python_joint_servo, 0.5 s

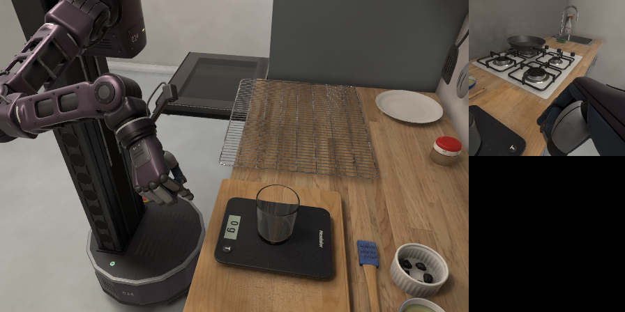R joints -34 68 48 111 -141 70 -85, 414 -548 183, 58 8 -81, 20 -98 5, 0, tips 18 37 68, 15 39 104, 5 37 62, -8 34 56, -19 33 50. Torso joints 737. Camera 560 -942 604, -13 76 -63, 99 17 0
arm.servo_j([-0.594, 1.183, 0.837, 1.935, -2.453, 1.230, -1.489])
arm.gripper.move(0.000)
arm.move_thumb(0.018, 0.037, 0.068)
arm.move_index(0.015, 0.039, 0.104)
arm.move_middle(0.005, 0.037, 0.062)
arm.move_ring(-0.008, 0.034, 0.056)
arm.move_little(-0.019, 0.033, 0.050)
torso.move(0.737)

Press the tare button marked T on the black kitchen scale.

arm.servo_j([-0.592, 1.188, 0.828, 1.934, -2.456, 1.228, -1.479])
arm.move_index(0.015, 0.040, 0.105)
arm.move_middle(0.005, 0.036, 0.062)
